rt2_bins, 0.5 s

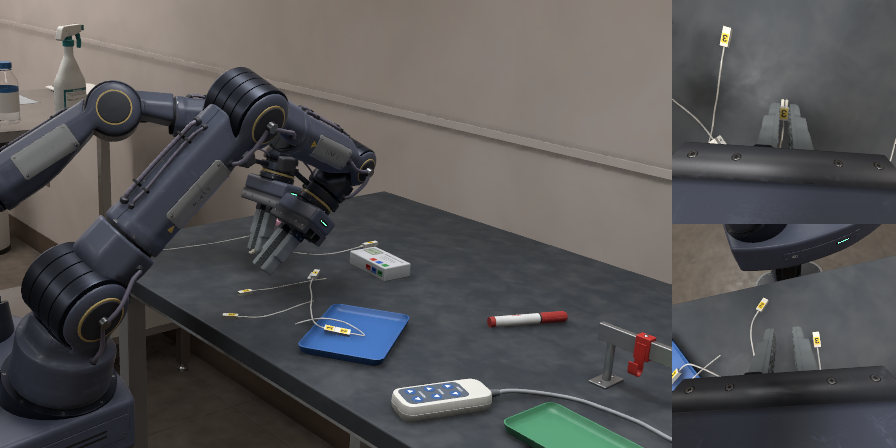R 423 -190 68, -66 20 -72, 28 96 1, 19. L 520 -68 49, -34 2 -94, 10 99 -2, 10. Camera -554 -1197 568, 72 63 -29, 67 -74 4

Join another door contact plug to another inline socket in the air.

0 134 152 109 128 128 130 211 104 154 138 130 133 190 255
